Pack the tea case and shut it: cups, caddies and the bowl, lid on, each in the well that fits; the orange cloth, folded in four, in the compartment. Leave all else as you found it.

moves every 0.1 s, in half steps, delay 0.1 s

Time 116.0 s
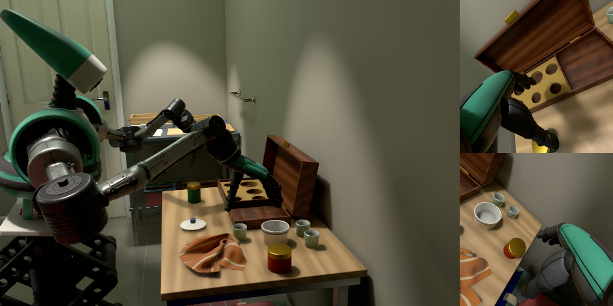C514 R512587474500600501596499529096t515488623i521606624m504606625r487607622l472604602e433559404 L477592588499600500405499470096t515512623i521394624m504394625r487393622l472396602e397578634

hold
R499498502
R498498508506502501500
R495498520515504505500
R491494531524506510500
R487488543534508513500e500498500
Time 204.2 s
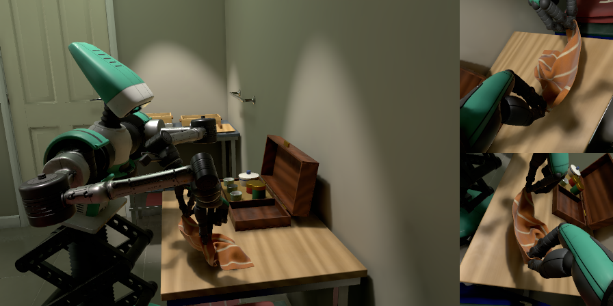C514 R482604472496600492517508598000t515540625i525550625m508551625r490543556l478542551e402568441 L467607517492600502406492534000t514462626i524452625m506451625r490457556l478458551e473561606

R487432496494540504500 L497438505503492508500e489438504
R487432496493540505500 L496440507503492508500e488448501
R487432496491540504500 L496438507503494508500e487452503
R487434498492540503500 L496440507503494508500e486448502
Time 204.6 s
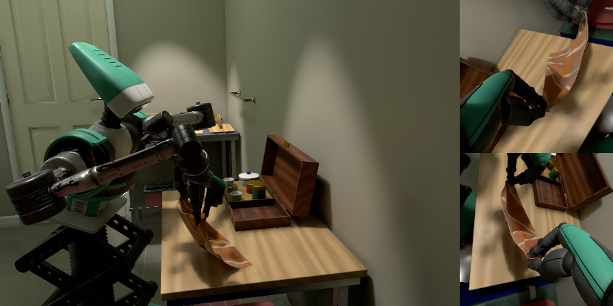C514 R479590471490599489546515588000t515541625i525550625m508551625r490543556l478542551e398566440 L466593519486599503405485529000t514462625i524452625m506451625r490457556l478458551e471550607

R488434496492540503500e498496499 L497440505503492508500e481448502
R487434496491538504500e504484502 L497440505503492508500e478448504
R488436496491536504500 L496444507504494506500e481458502
R490442497492534503500 L496448507504494506500e481462502
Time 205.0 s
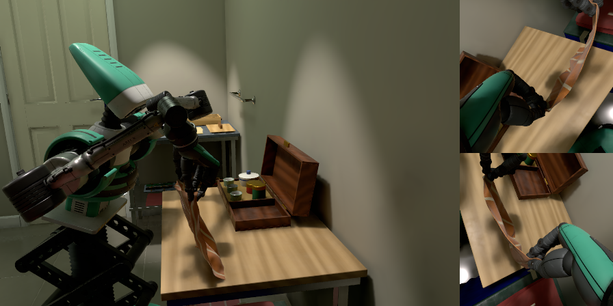C514 R476575470484598486569521569000t515541625i525550625m508551625r490543556l478542551e399563441 L465580520480598504405479524000t514462625i524452625m506451625r490457556l478458551e467539607

R492460498495526502500 L497462505504496506500e482468500
R495472497497516501500 L501474503503498504500e487476504
R498486499499508502500 L500488500e493488501
hold
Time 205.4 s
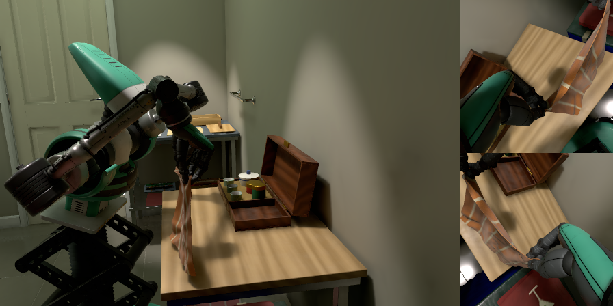C514 R475567469481597486579523556000t515541625i525550625m508551625r490543556l478542551e400562441 L464573521476597506405476521000t514462625i524452625m506451625r490457556l478458551e464534607

hold
hold
hold
hold
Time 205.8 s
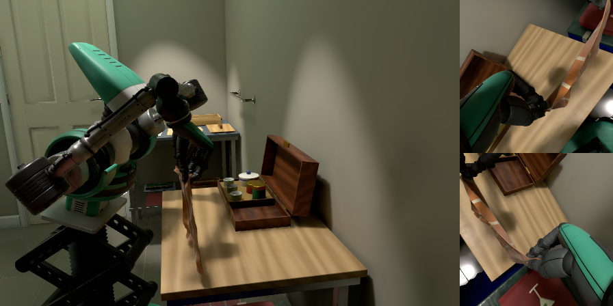C514 R475567469480597486580524555000t515541625i525550625m508551625r490543556l478542551e400561441 L464572521476597506405476521000t514462625i524452625m506451625r490457556l478458551e464533607

hold
hold
hold
hold
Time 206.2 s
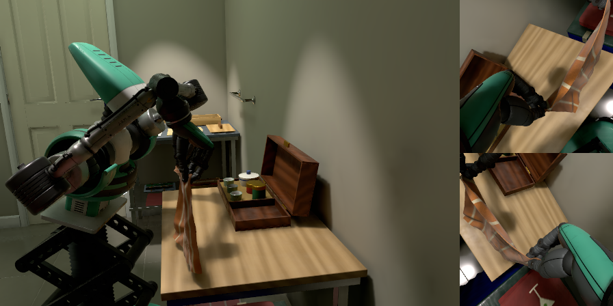C514 R475567469480597486580524555000t515541625i525550625m508551625r490543556l478542551e400561441 L464572521476597506405476521000t514462625i524452625m506451625r490457556l478458551e464533607

hold
hold
hold
hold
